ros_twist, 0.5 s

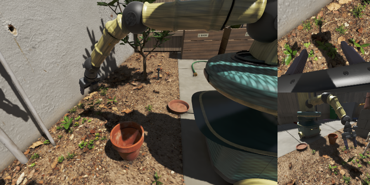R 809 -139 215, 51 -27 -82, -42 -91 4, 81. Camera 314 455 586, 24 -83 -51, -97 -24 -6

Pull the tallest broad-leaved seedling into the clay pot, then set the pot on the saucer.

twist: {linear: {x: 0.001, y: 0.000, z: -0.091}, angular: {x: 0.00, y: 0.00, z: 0.00}}
gripper: {position: 0.081}
